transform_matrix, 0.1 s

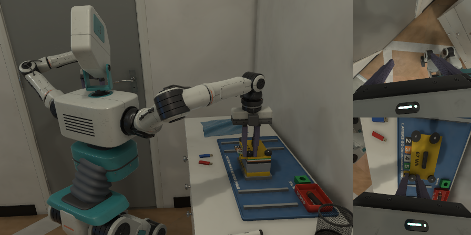R 161 -609 114, 0 0 -100, 47 -88 0, 24. L 334 338 157, 0 0 -100, 0 -100 0, 128. Base. Camera -716 -867 610, 79 50 -37, 52 -85 -6
right matrix: 0.885 0.466 -0.001 0.161 0.466 -0.885 0.000 -0.609 -0.001 0.000 -1.000 0.114; gripper: 0.024
left matrix: 1.000 0.001 0.001 0.334 0.001 -1.000 0.001 0.338 0.001 -0.001 -1.000 0.157; gripper: 0.128
base: 0.000 0.000 0.000

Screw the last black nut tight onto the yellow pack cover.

right matrix: 1.000 -0.020 -0.001 0.161 -0.020 -1.000 0.000 -0.609 -0.001 0.000 -1.000 0.114; gripper: 0.018
left matrix: 1.000 0.001 0.000 0.334 0.001 -1.000 0.000 0.338 0.000 0.000 -1.000 0.157
